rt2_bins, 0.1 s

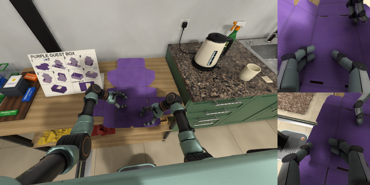R 429 -79 821, -5 69 -72, 97 21 14, 43, tips 0 -37 149, 12 20 144, -12 25 144. L 566 36 823, 6 -70 -71, -99 4 -13, 42, tips 0 29 144, 12 -30 147, -12 -31 147. Base. Head -7 54. Camera 120 -9 1533, 59 -7 -81, -12 -99 0

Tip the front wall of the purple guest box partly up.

0 126 128 129 129 129 136 114 128 124 127 128 131 128 128 131 128 123 130 128 129 127 134 166 128 128 128 128 128 128 128 128 128 128 128 128 128 128
